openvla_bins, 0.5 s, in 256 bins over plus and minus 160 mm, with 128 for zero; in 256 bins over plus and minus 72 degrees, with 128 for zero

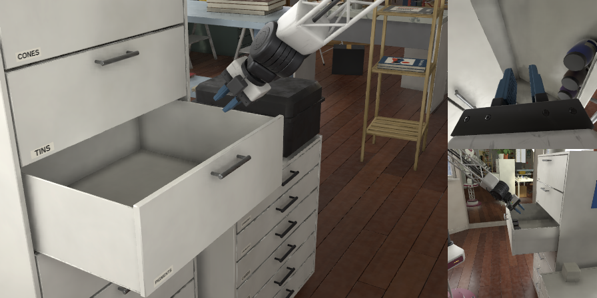R 5 -114 1328, -59 52 62, 61 79 -8, 24. Camera 791, -1 -92 -38

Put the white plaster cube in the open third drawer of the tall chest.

134 119 154 131 124 123 173
